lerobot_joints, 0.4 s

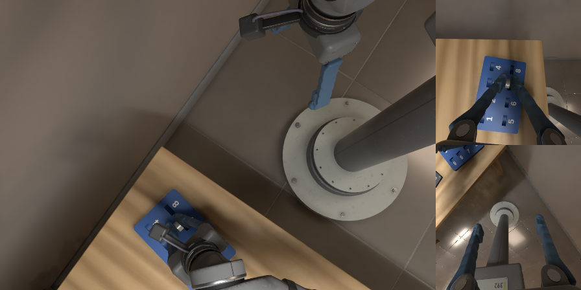R joints 109 41 -80 119 -111 128 -143, 391 -141 304, 0 0 -100, 0 -100 0, 124. L joints 68 17 -64 66 -128 83 -51, 689 5 53, 19 -46 -87, -93 -38 -1, 9. Camera 604 33 890, -7 -17 -98, -92 40 0
{"right_j1.pos": 109.5, "right_j2.pos": 40.8, "right_j3.pos": -79.9, "right_j4.pos": 118.8, "right_j5.pos": -111.0, "right_j6.pos": 127.7, "right_j7.pos": -143.3, "right_grip.pos": 100, "left_j1.pos": 67.5, "left_j2.pos": 17.0, "left_j3.pos": -64.1, "left_j4.pos": 65.9, "left_j5.pos": -128.5, "left_j6.pos": 83.2, "left_j7.pos": -51.3, "left_grip.pos": 7}

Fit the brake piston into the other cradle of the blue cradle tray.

{"right_j1.pos": 109.5, "right_j2.pos": 40.7, "right_j3.pos": -79.9, "right_j4.pos": 118.8, "right_j5.pos": -111.0, "right_j6.pos": 127.7, "right_j7.pos": -143.3, "right_grip.pos": 100, "left_j1.pos": 66.2, "left_j2.pos": 18.2, "left_j3.pos": -64.3, "left_j4.pos": 68.1, "left_j5.pos": -128.6, "left_j6.pos": 82.7, "left_j7.pos": -50.5, "left_grip.pos": 6}
